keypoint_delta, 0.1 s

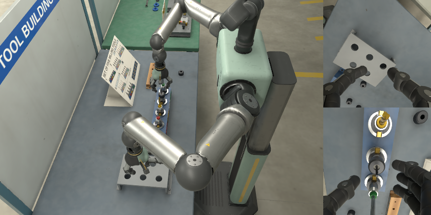R -57 1140 1151, -1 100 -1, -100 -1 -7, 58, tips 0 -37 145, 23 32 146, 0 39 147, -23 33 146. L -144 1031 558, -1 100 0, -90 -1 -44, 32, tips 0 26 145, 23 -103 129, 0 -24 146, -23 -102 129. Base. Camera 1346, -4 75 66, 100 5 0

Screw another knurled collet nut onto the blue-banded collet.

R481488464489499527513499473t500501500i500503500m500498500r500501500 L500500499496500499504500503t500500500i500500500m500500500
